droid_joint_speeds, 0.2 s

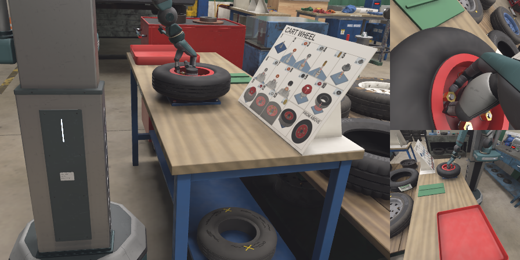R joints 80 31 128 -5 -1, 149 -437 898, -4 17 -98, 18 -97 -18, 13, tips 16 27 124, 16 63 125, 6 47 74. Torso joints 684. Base. Camera -1316 -240 1261, 91 -16 -39, -16 -99 5

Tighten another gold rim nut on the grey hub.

[0.00, 0.00, 0.00, 0.00, 0.00, 0.91, -0.056, 0.025, -0.002, 0.048, -0.021, 0.000, 0.000, 0.000, 0.000, 0.000, 0.000, 0.000, 0.00]
